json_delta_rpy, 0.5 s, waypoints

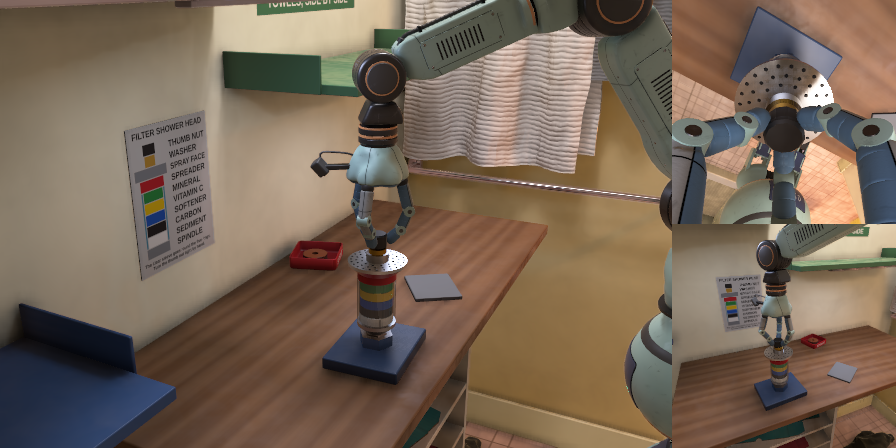R 430 262 217, 0 0 -100, 4 -100 0, 25, tips 0 -20 146, 18 9 146, -18 10 146. Base. Camera 8 1182 599, 45 -83 -34, -88 -47 -1

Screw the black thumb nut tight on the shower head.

{"arm": {"position": {"x": -0.5, "y": -0.5, "z": -0.1}, "rotation": {"roll": -0.5, "pitch": -0.1, "yaw": -45.2}, "grip": 0.07, "thumb": {"thumb_x": 0.0, "thumb_y": 11.2, "thumb_z": -5.0}, "index": {"index_x": -15.8, "index_y": -3.6, "index_z": -7.3}, "middle": {"middle_x": 15.0, "middle_y": -10.9, "middle_z": -8.0}}, "base": {"forward": 0.1, "left": 0.0, "turn_left": 0.0}}
